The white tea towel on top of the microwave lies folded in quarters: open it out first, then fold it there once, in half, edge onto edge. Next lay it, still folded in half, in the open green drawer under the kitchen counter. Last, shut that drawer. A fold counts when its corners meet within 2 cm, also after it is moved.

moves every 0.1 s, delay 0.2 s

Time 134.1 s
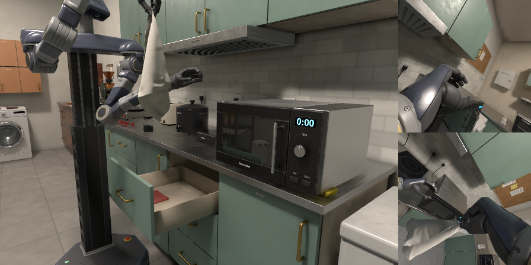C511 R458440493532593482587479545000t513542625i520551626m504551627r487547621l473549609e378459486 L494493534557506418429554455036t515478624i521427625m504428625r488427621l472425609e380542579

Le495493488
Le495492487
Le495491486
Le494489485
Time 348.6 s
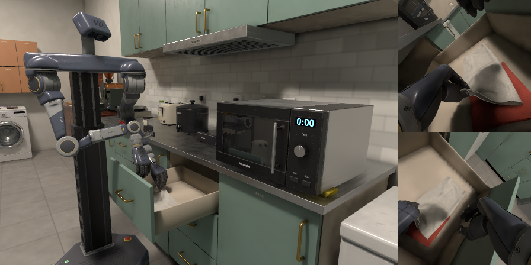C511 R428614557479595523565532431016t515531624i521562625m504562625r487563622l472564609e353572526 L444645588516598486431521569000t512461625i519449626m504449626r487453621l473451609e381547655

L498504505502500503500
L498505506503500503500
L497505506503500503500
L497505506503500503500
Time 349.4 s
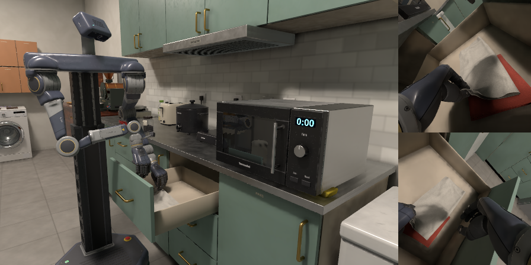C511 R428614557479595523565532431016t515531624i521562625m504562625r487563622l472564609e353572526 L442649592508599492430511570000t512461625i519449626m504449626r487453621l473451609e384547656

hold
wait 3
L498500499
hold
hold
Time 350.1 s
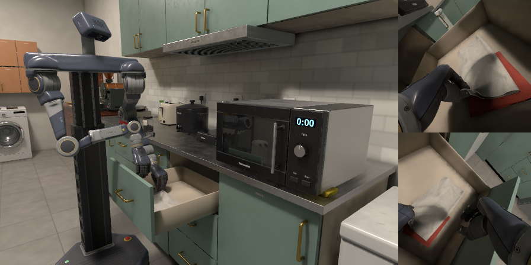C511 R428614557479595523565532431016t515531624i521562625m504562625r487563622l472564609e353572526 L442650593506600493430509570000t512461625i519449626m504449626r487453621l473451609e385547657

hold
L499501501501500501500
L499502502502500502500t504481493i501508497m500503498r499496501l499496501
L499503502502500502500t503500498i502492501m499490500r499485502l497485502
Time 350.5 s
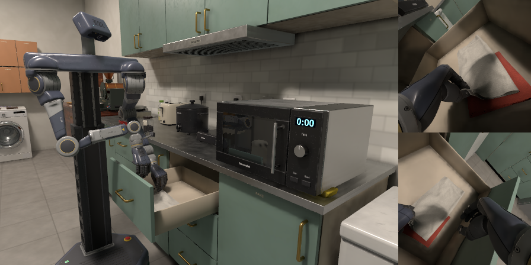C511 R428614557479595523565532431016t515531624i521562625m504562625r487563622l472564609e353572526 L442651593506600493430509570000t512461625i519449626m504449626r487453621l473451609e385547656

L498503502t502518499i501479501m500477501r500476501l499473501
L498502502501500501500t502522499i500474500m500481499r501475500
L497500501502500501500t501520500i500480498m500485499r501486499
L497499502502500501500t500509500r500493499l502494499
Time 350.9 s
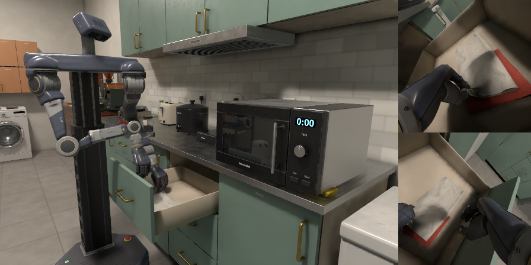C511 R428614557479595523565532431016t515531624i521562625m504562625r487563622l472564609e353572526 L441652594504600496429506571009t514465624i521442627m504438627r487438623l470436611e386548657

L496500502501500501500r500498499
L497499503501500501500i500500499
L496498503501500501500i500501500
L496497503502500501500t500499500
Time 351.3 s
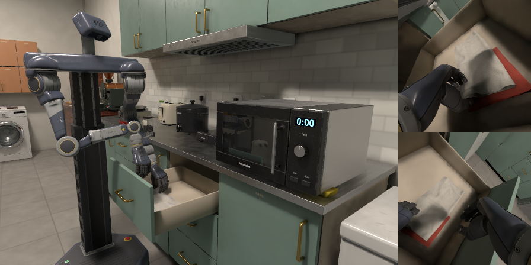C511 R428614557479595523565532431016t515531624i521562625m504562625r487563622l472564609e353572526 L440652595502600498429503571046t515484624i521423626m504423626r487423622l472422610e386547657

L496496503502500502500
L497494503
L497490503
L498484501
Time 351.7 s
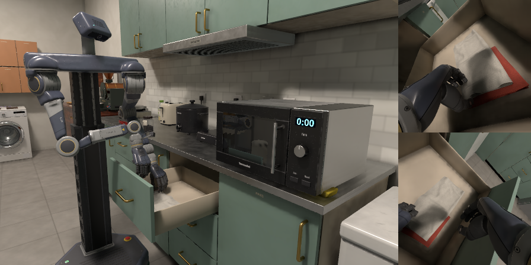C511 R428614557479595523565532431016t515531624i521562625m504562625r487563622l472564609e353572526 L439651596500600500429499571045t515483625i521424625m504423626r487423622l473421610e385546657

L498480501
L499476500
L501473498
L502472497
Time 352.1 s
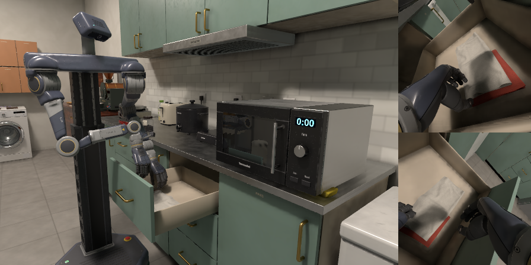C511 R428614557479595523565532431016t515531624i521562625m504562625r487563622l472564609e353572526 L438645597499600500429499571045t515483625i521424625m504423626r487423622l473421610e383542660

L502474496
L502484497
hold
hold
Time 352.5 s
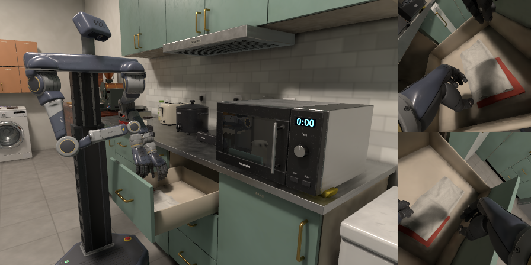C511 R428614557479595523565532431016t515531624i521562625m504562625r487563622l472564609e353572526 L439632596499600500429499571045t515483625i521424625m504423626r487423622l473421610e381535663

L499500500
R499496500499500499500t500503500i500496500m500496500r500495500l500497500
R502479498495499495500t500504500i500495500m500495500l500496500e504497496
R505461496491497491500l500496500e508496494
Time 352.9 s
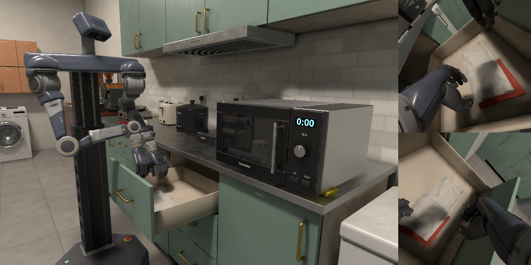C511 R428614557479595523565531431016t515531624i521562625m504562625r487563622l472564609e353572526 L439632596499600500429499571045t515483625i521424625m504423626r487423622l473421610e382535663

R506454494489497489500t500501500m500499500
R504456493488497489500t501506498i500496498m500498499
R500463489489495489500t500501500i500498500m500499500
R495472484491493489500t500506498i500496499m500498499
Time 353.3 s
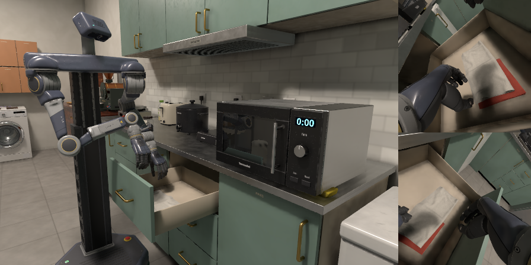C511 R431600555490599511570515430008t515535624i521557625m504558625r487558622l472560609e356570525 L439632596499600500429499571045t515483625i521424625m504423626r487423622l473421610e382535663

R491481481493491489500t501511497i500494498m500497499
R488488480494489489500t500499501i500502500m500501500
R485493478495488490500t500499500i500501500m500500501
R485496478495488491500t500495502i500503501m500502501
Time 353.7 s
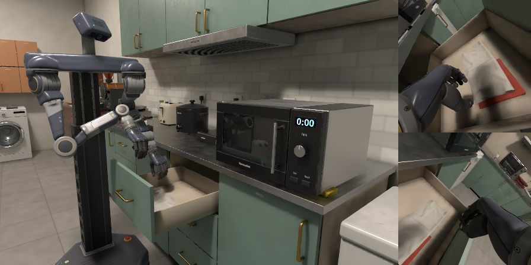C511 R430587548506600497578493437000t516542622i521553624m504555624r487558622l472559609e350572523 L439632596499600500429499571045t515483625i521424625m504423626r487423622l473421610e382535663

R491497486497493494500
R497498496499498497500 Le505498503
Le509497505
R499501499 L501500498500499500500e507499504
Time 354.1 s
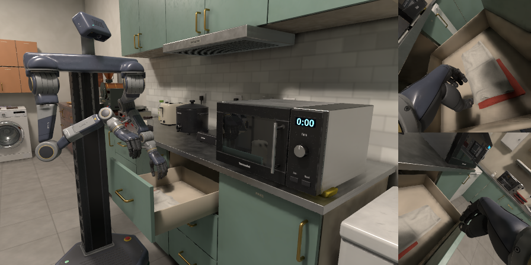C511 R425584539520598493585479451004t515538624i521556625m504557625r487558622l472559609e328577532 L439632596499600500429499571045t515483625i521424625m504423626r487423622l473421610e382535663

R494500492499496497500 L510501486499494498500e494516489
R488498483497491493500 L520501472499488497500e479535468
R484497477495489490500 L525501464499485496500e473544452
R482497474495488489500 L528501460499483495500e475545441
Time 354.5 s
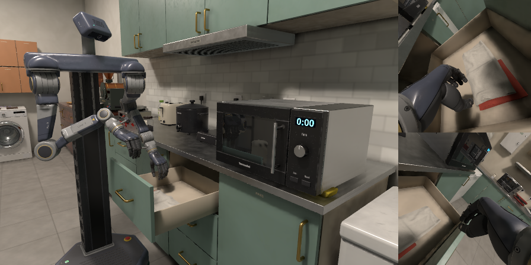C511 R425584538523597493585477454005t515537624i521556625m504557625r487558622l472559609e322577537 L441632593500600500427500568045t515483625i521424625m504423626r487423622l473421610e383537662

R482499473495488490500 L531503459499483495500e482542435
R484500474494488489500 L533503460499483496500
R486503476494488489500 L532504466500484497500
R486506478495489490500 L530505473500486497500e513523459
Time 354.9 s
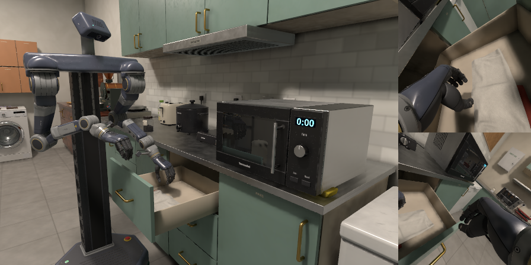C511 R418583527538592492587461471005t515537624i521557625m504557625r487558622l472559609e305571559 L454633576507600499412507547045t515483625i521424625m504423626r487423622l473421610e373556638

R487508480497490491500 L527505478500487497500e520519472
R487511482498490492500 L523505483500489498500
R488513482500490492500 L521505486501491500500
R488517482501489492500 L523507486501490500500
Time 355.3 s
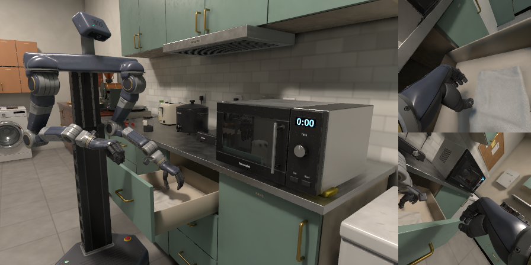C511 R413585517553585494584447489005t515537624i521557625m504557625r487558622l472559609e297568557 L468635563511599501404510526045t515483625i521424625m504423626r487423622l473421610e378568618

R488521482500487491500 L526508486501489500500
R488524482500486489500 L528509486501489500500
R487526483501486489500 L529509486501489500500
R487527483501487490500 L529509487502489499500
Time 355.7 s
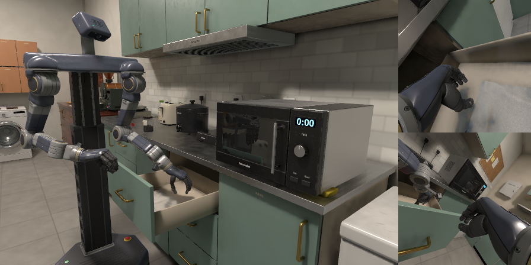C511 R407593510563577504577437503005t515537624i521557625m504557625r487558622l472559609e297570553 L479639557511599505401510511045t515483625i521424625m504423626r487423622l473421610e391574611

R487527483500487490500 L528509487502489499500
R491518489500490493500 L519506491501492500500
L507502496
R498501502 L500499500499499500500
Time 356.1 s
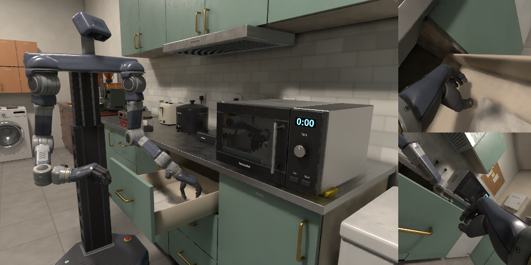C511 R402605502573566519564425517005t515537624i521557625m504557625r487558622l472559609e313575548 L492643551510599509401511494045t515483625i521424625m504423626r487423622l473421610e411577605

hold
hold
hold
hold
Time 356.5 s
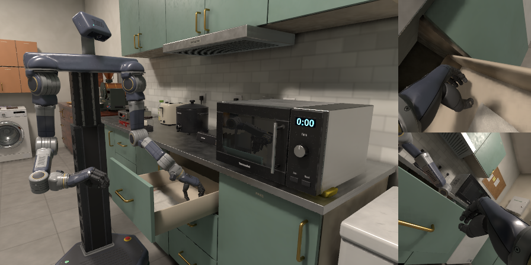C511 R401606501574564522561423519005t515537624i521557625m504557625r487558622l472559609e316576547 L494643550510599509401511491045t515483625i521424625m504423626r487423622l473421610e414577603

R501500501 L500500501
hold
hold
R499499500
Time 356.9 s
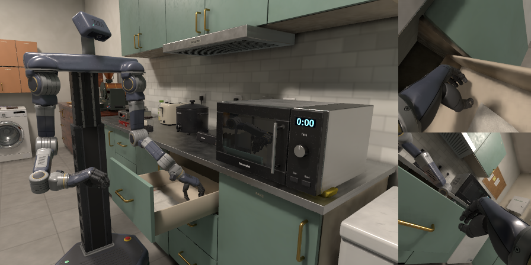C511 R402607501573564522562424519005t515537624i521557625m504557625r487558622l472559609e316576547 L494644550510599509401511491045t515483625i521424625m504423626r487423622l473421610e414577603

hold
L496495499500501499500
L483480495499504497500
R499501503 L472466491499506495500
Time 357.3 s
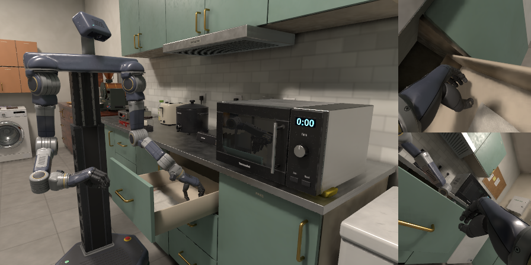C511 R402606501573564522562424519005t515537624i521557625m504557625r487558622l472559609e317576547 L494643550510599509401511491045t515483625i521424625m504423626r487423622l473421610e414577603

R497503510500498500500 L468461490499506494500
R496506516500497500500 L469460491499507493500
R497508518500497500500 L473458493498508493500
R497508519500497500500 L478456495498508494500
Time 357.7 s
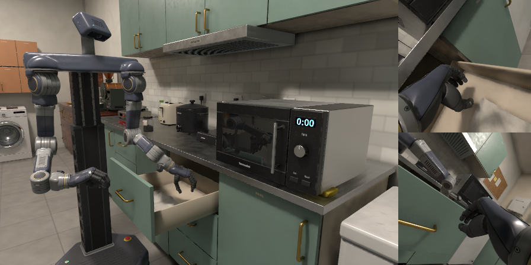C511 R401608504573564523561424520005t515537624i521557625m504557625r487558622l472559609e315576547 L482629546518598507402519499045t515483625i521424625m504423626r487423622l473421610e404577608

R497507519500497501500 L485453498498510494500
R497507518500497501500 L491451502497512494500
R497507518500497500500 L495451504497513495500
R497508518499497500500 L498451505497513495500
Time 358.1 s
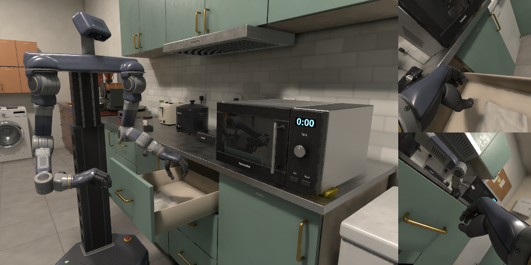C511 R400611512571565527561424523005t515537624i521557625m504557625r487558622l472559609e311575549 L474609544528596500405528513045t515483625i521424625m504423626r487423622l473421610e394574614

R497508519499497501500 L501451507497512495500
R497507518500497501500 L502452509497512495500
R497507518e489497500 L506454514497513495500
R497508518500497500500e489497499 L510458520497514495500
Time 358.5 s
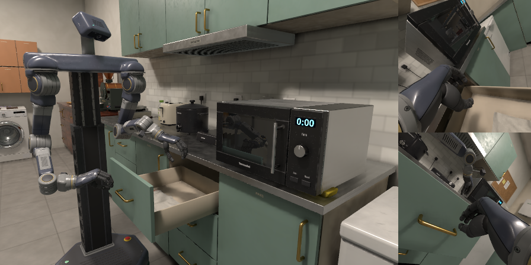C511 R399615520569566529560425526005t515537624i521557625m504557625r487558622l472559609e307574550 L474587546535593490411536529045t515483625i521424625m504423626r487423622l473421610e387572618

R496507517500497500500e493498500 L514464525498514496500
R497506516500497500500 L516469527498513497500
R498506516500498501500 L517471528498513498500
R498507516500498501500 L518472529498513498500
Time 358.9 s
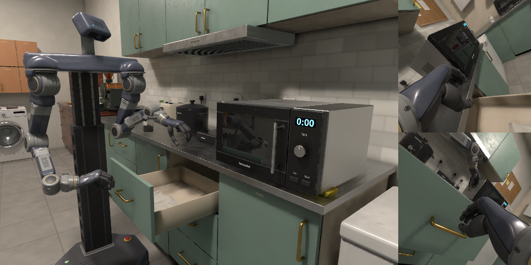C511 R397618528568566532560425528005t515537624i521557625m504557625r487558622l472559609e303572550 L479569555537590479422543545045t515483625i521424625m504423626r487423622l473421610e384571619

R498505511499498500500 L513479521498510497500
L505490508
L500498502500501500500
hold
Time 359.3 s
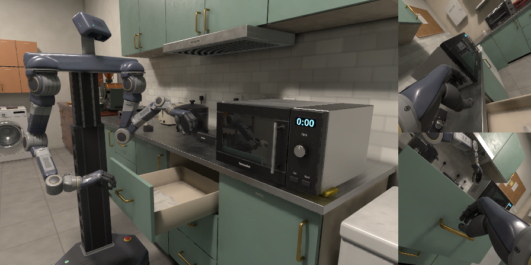C511 R396621533566567534559425531005t515537624i521557625m504557625r487558622l472559609e301572551 L486559565537588470432547555045t515483625i521424625m504423626r487423622l473421610e392575610

hold
L499500500
R501500503
R506500511
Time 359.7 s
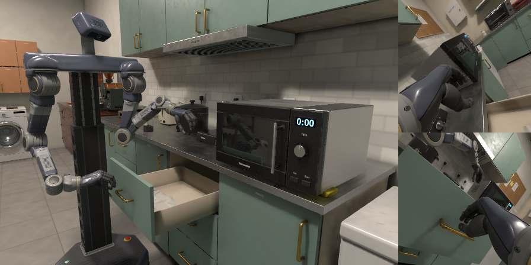C511 R396621533566567534559425531005t515537624i521557625m504557625r487558622l472559609e300572551 L486559565537588470432547556045t515483625i521424625m504423626r487423622l473421610e393575609

R510500518501500501500
R510500519
R509499518
R509499516
